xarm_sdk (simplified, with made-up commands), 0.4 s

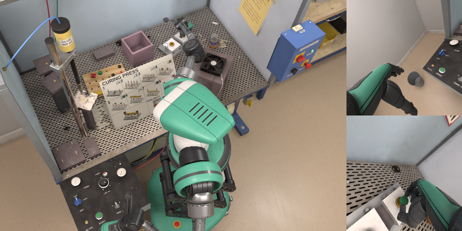R -118 -893 65, -2 -1 -100, -51 -86 2, 11, tips 17 28 106, 18 64 108, 6 45 63, -10 43 56, -22 42 51. L 410 314 254, 0 0 -100, -100 0 0, 96, tips 15 12 123, 21 -106 124, 4 -106 125, -13 -107 122, -28 -104 102. Base. Camera 279 691 1758, -12 -50 -86, -99 17 4
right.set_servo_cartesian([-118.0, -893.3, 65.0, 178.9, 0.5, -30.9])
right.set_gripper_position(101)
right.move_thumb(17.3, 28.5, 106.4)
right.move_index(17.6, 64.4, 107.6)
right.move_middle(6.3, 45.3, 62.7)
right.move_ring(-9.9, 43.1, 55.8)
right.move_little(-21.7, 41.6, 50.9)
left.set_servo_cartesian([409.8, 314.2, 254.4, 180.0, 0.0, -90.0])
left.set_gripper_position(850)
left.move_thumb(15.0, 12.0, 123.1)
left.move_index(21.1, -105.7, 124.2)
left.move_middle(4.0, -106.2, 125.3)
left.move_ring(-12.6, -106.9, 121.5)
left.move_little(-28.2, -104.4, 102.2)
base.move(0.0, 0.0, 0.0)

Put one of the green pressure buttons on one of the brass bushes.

right.set_servo_cartesian([-119.1, -893.4, 59.6, 179.0, 0.4, -31.0])
right.set_gripper_position(0)
right.move_thumb(17.4, 33.8, 103.8)
right.move_index(18.8, 56.2, 104.2)
right.move_middle(6.4, 44.6, 62.4)
right.move_ring(-10.0, 43.3, 55.6)
right.move_little(-21.1, 40.8, 51.6)
